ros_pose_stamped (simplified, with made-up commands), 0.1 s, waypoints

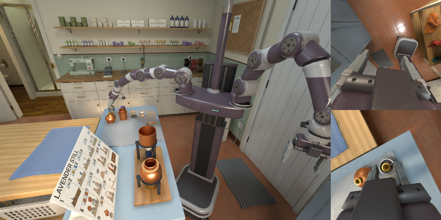R 153 -853 971, 19 -44 -88, -92 -40 0, 45. L 331 455 1116, 0 0 -100, 0 -100 0, 94. Base. Camera 966 200 1585, -76 -44 -48, -50 86 1
right_pose: {position: {x: 0.1528, y: -0.8527, z: 0.9711}, orientation: {x: 0.809, y: -0.532, z: 0.207, w: 0.136}}
right_gripper: {position: 0.0446}
left_pose: {position: {x: 0.3312, y: 0.4555, z: 1.1163}, orientation: {x: -1.000, y: 0.000, z: 0.001, w: 0.000}}
left_gripper: {position: 0.0940}
base: {forward: 0.0000, left: 0.0000, turn_left: 0.000}

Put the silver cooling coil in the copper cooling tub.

right_pose: {position: {x: 0.1533, y: -0.8522, z: 0.9705}, orientation: {x: 0.809, y: -0.532, z: 0.209, w: 0.137}}
right_gripper: {position: 0.0000}
left_pose: {position: {x: 0.3311, y: 0.4556, z: 1.1164}, orientation: {x: -1.000, y: 0.000, z: 0.001, w: 0.000}}
base: {forward: 0.0002, left: 0.0001, turn_left: 0.001}
